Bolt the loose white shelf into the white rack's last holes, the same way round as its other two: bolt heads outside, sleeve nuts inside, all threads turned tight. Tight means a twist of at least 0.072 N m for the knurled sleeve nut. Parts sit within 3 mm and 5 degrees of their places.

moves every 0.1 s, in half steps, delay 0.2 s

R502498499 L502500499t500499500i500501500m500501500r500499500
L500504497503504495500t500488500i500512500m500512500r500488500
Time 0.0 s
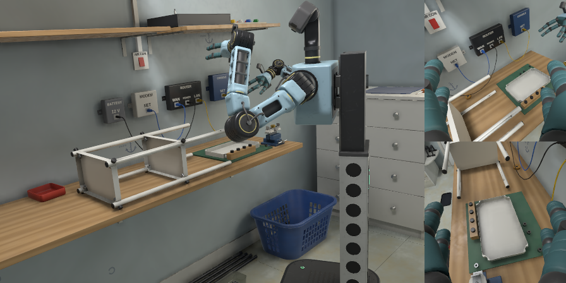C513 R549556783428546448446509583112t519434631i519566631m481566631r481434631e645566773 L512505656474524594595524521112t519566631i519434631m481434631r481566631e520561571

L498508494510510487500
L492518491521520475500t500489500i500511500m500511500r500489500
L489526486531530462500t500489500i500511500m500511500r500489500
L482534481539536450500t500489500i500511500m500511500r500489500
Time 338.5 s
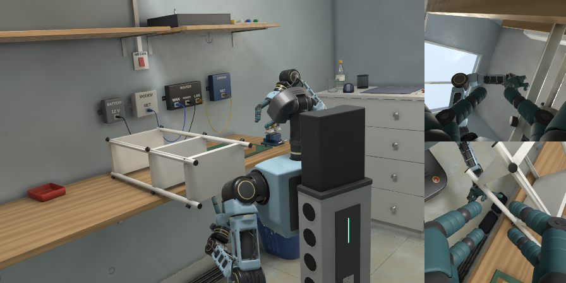C513 R552573650442572462419442512029t518477631i519523631m481523631r481478631e630593681 L514651642534438571430433475112t519592615i519408615m481482631r481518631e521675532

B502442511
B502439512
B503435513
B503432514
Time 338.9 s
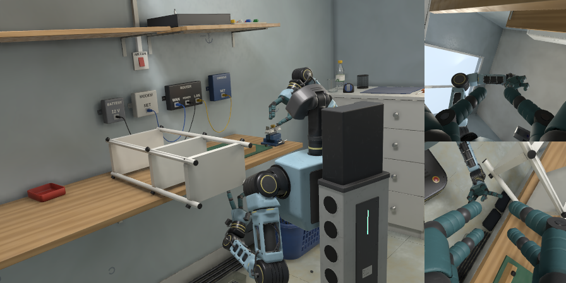C513 R567573660444572460419442510029t518477631i519523631m481523631r481478631e646593695 L530651651533438572431433473112t519592615i519408615m481482631r481518631e542675542

B503430514
B502428514
B503425515
B503423515
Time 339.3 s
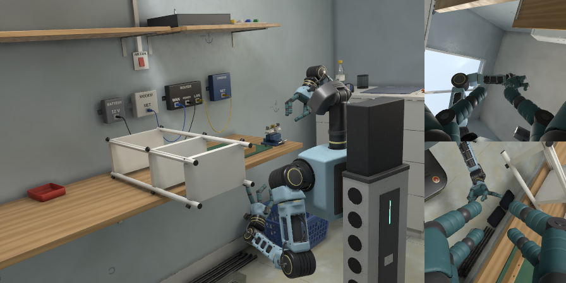C513 R590573676445572458419442507029t518477631i519523631m481523631r481478631e665593712 L553651665529439573432433470112t519592615i519408615m481482631r481518631e568675556

B503422515
B503422516
B503421516
B503420516
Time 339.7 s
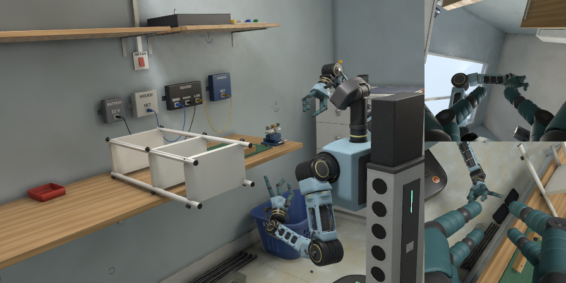C513 R610573691447572456418442503029t518477631i519523631m481523631r481478631e686593732 L574651679527439574434433468112t519592615i519408615m481482631r481518631e596675572

B503420516
B503421516
B503422515
B503424515
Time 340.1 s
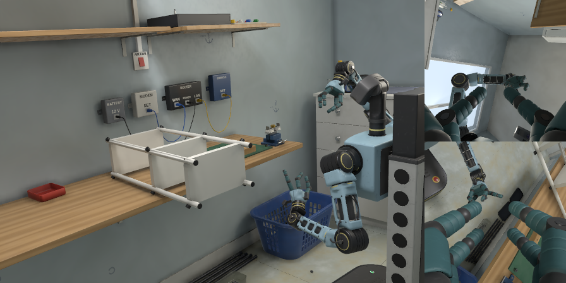C513 R635573712449572453418442499029t518477631i519523631m481523631r481478631e707593754 L599651697523439576435432464112t519592615i519408615m481482631r481518631e623675589

B503425515
B503427515
B503429514
B503432513
